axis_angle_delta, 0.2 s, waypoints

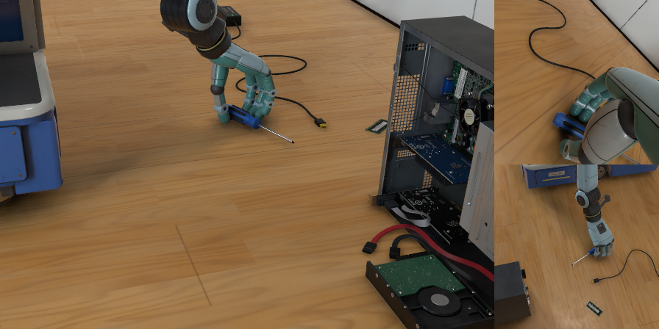R 93 631 18, 0 0 -100, -34 94 0, 40, tips 18 27 148, 25 85 149, 5 85 149, -15 84 145, -33 84 130. Camera 1283 237 573, -83 29 -47, 32 95 3

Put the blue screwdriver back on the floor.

position: 0.0 0.0 0.0; gripper: 4.0; thumb: 0.0 0.0 0.0; index: 0.0 0.1 0.1; middle: 0.0 0.0 0.0; ring: 0.0 0.1 0.0; little: 0.0 0.3 0.0
